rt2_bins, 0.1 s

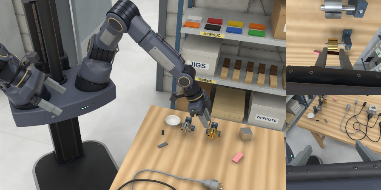R 412 -72 308, 28 68 -67, 94 -35 4, 110. L 532 456 98, 31 34 -89, -67 75 5, 29. Camera 1224 -185 904, -71 37 -60, 45 89 0

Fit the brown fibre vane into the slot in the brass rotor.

0 128 128 128 128 128 128 0 129 130 125 125 126 131 255
